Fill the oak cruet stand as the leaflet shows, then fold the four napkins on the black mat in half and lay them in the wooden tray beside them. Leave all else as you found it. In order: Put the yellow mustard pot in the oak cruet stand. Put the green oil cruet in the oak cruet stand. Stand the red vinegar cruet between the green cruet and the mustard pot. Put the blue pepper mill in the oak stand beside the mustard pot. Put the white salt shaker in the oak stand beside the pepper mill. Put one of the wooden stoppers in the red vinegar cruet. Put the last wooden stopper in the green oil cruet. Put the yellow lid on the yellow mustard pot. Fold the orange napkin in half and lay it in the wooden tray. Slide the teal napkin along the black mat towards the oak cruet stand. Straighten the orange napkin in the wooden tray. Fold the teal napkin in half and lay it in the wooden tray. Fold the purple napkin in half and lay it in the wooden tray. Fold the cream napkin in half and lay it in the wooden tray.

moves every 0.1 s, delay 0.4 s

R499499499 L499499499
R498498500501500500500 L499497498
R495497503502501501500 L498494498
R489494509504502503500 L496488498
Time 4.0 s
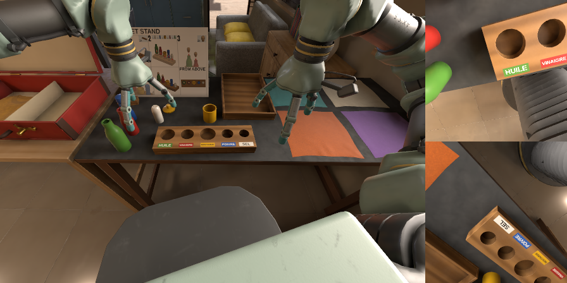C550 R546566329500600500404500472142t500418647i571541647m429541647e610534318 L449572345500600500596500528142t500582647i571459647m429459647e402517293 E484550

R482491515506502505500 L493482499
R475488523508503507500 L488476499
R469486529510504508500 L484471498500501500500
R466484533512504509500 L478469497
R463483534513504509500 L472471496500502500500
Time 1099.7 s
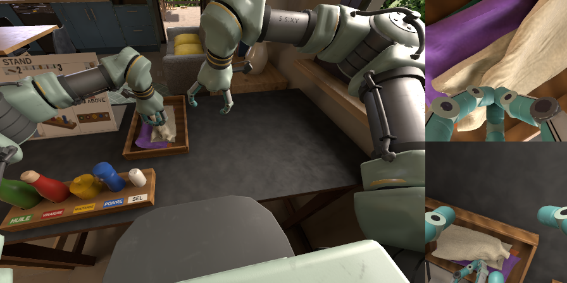C548 R497570360486594532480529407089t500448647i546526647m454526646e574522330 L445599368497597523483477596000t500505647i506495647m494495647e398544304 E490548

L491497519504500503500t500496497i495503497m505503497
L490497519505500503500
L490497519505500503500
L490497519505500503500
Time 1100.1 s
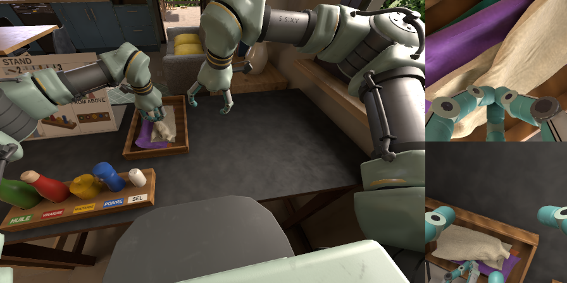C548 R497570360486594532480529407089t500448647i546526647m454526646e574523330 L442597373495596526483473595000t500506647i506495647m493495647e400543304 E490548

L491497519504500502500t500496498
L491497518504500502500
L491497518504501503500
L490497518505500503500i495503497
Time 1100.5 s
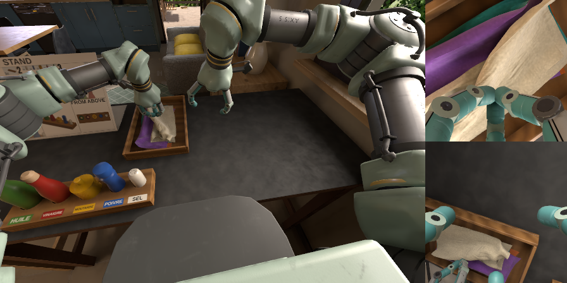C548 R497570360486594532480529407089t500448647i546526647m454526646e574522330 L439597380491595531484468594000t500506647i506495647m493495647e401543306 E490548

L490497519505500503500
L490497519505500503500
L490497519505500503500
L490497518504501503500
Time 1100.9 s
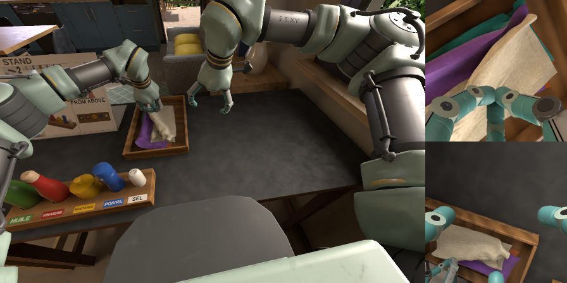C548 R497570360486594532480529407089t500448647i546526647m454526646e574522330 L436596386489593535486464592000t500506647i506495647m493495647e404543307 E490548

L491498518504501503500
L492499516504501502500
L492501513504500502500
L493503510i495502497
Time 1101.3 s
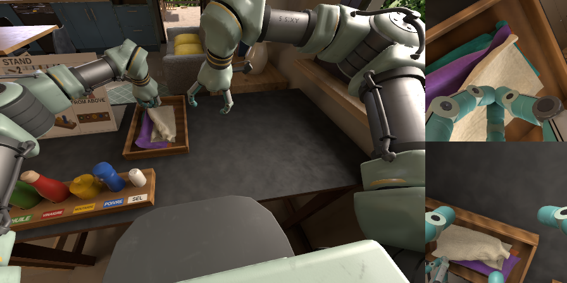C548 R497570360486594533480529407089t500448647i546526647m454526646e574522330 L432596393486591539487459590000t500506647i506495647m493495647e406544308 E490548

L494505506503500501500t500497498
L495506505m505502497
L495507503502500500500
L495506503502500500500
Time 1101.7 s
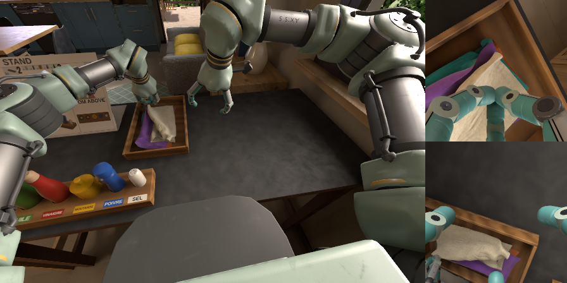C548 R497570360486594532480529407089t500448647i546526647m454526646e574522329 L429596398484589543489455589000t500506647i506495647m493495647e408545309 E490548

L495506502502500500500
L496504501
L498502500
hold
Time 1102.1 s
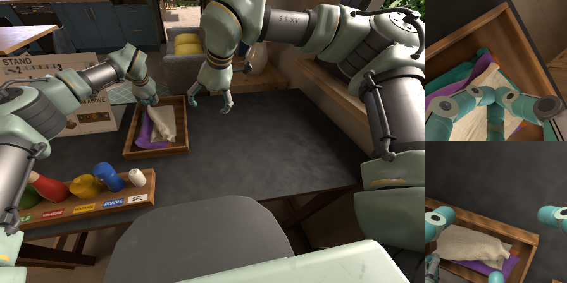C548 R497570360486594532480529407089t500448647i546526647m454526646e574522329 L428598401484588545489453588000t500506646i506495647m493495647e408547309 E490548

hold
hold
L499501499
L498503499
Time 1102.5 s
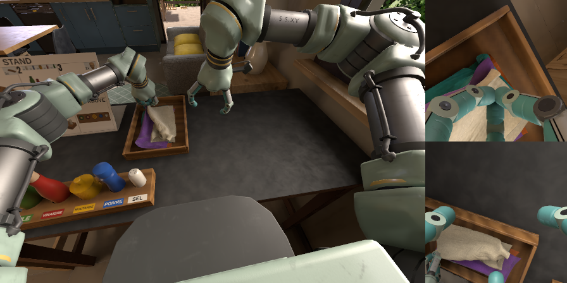C548 R497570360486594532480529407089t500448647i546526647m454526646e574522329 L426600401484587546489452587000t500506646i506495647m493495647e408548309 E490548

L496505499
L495506498t500495498i495503497m505503497
L495506498t500491497i491505495m509505495
L495506498t500488495i488508493m512508493
L496506498
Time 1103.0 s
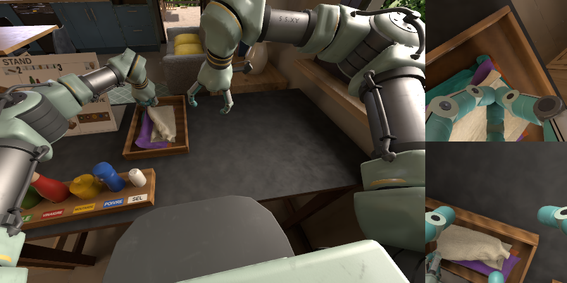C548 R497570360486594532480529407089t500448647i546526647m454526646e574522330 L426601402484587546489452587000t500506646i506495647m493495647e408549309 E490548

L495506498m512508493
L496506498i488508492
L496506498t500489494i488509492m513509492
L496506498
